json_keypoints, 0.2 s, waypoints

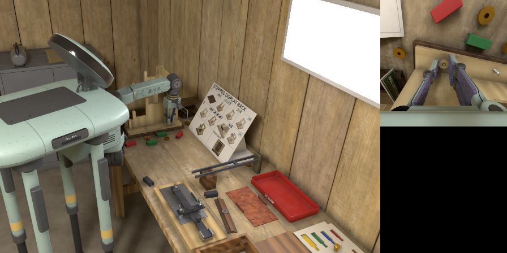R 798 264 63, 2 14 -99, -99 12 0, 21. Base. Camera -455 -1123 1051, 63 61 -48, 71 -70 4
{"arm": {"points": [796.3, 247.4, 181.9, 818.8, 261.6, 63.0, 777.8, 266.5, 63.0]}, "base": [0.0, 0.0, 0.000]}

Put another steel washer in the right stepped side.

{"arm": {"points": [796.2, 247.4, 174.5, 815.1, 261.9, 55.7, 781.5, 265.9, 55.7]}, "base": [0.1, 0.2, 0.000]}
